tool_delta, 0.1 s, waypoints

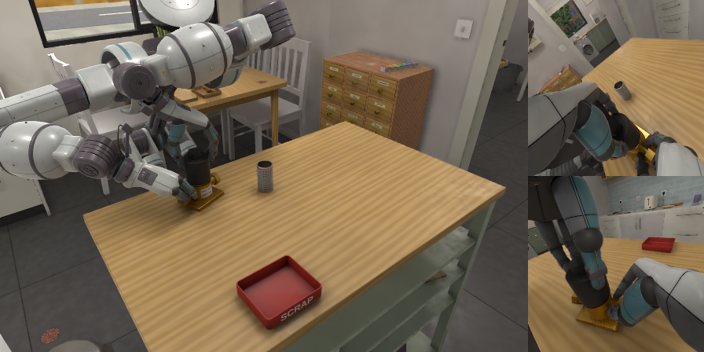R -229 567 846, 36 76 53, 82 1 -57, 5, tips 22 41 153, 23 79 154, 9 55 78. L -199 475 885, -1 100 0, -90 -1 -44, 59, tips 21 -17 153, 29 -98 154, 5 -96 154. Camera 1463, -1 52 85, 100 3 0

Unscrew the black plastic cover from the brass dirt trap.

R501500500500500500495t506534486i507463483m500500500 L498499500499500500488t500501500i500500500m500500500
